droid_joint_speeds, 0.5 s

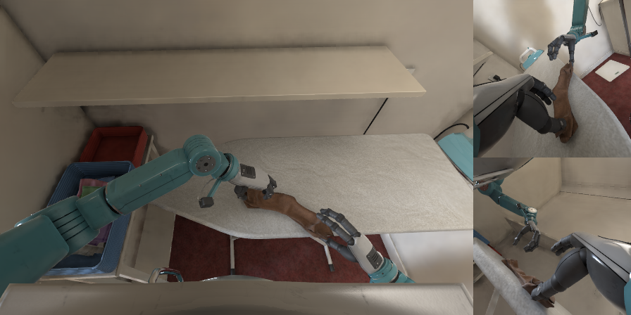R joints -27 40 -19 86 2 62 21, 273 -231 941, 67 62 -41, 31 27 91, 89, tips 15 -5 124, 21 99 125, 4 98 125. L joints 38 18 -62 100 57 -61 -25, 353 -51 968, 1 -9 -100, -8 99 -9, 44, tips 15 -18 124, 21 -76 125, 4 -76 125. Torso joints 456. Base. Head 0 54. Camera 101 0 1503, 58 0 -81, 0 -100 0

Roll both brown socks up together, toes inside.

[0.05, 0.00, -0.01, -0.01, 0.00, -0.03, 0.03, 0.08, 0.000, 0.000, 0.000, 0.000, 0.000, 0.000, 0.000, 0.000, 0.000, 0.00, 0.00, 0.00, 0.00, 0.00, 0.00, 0.00, 0.55, 0.000, 0.000, 0.000, 0.000, 0.000, 0.000, 0.000, 0.000, 0.000, 0.000, 0.000, 0.000, 0.000, 0.00, 0.00]
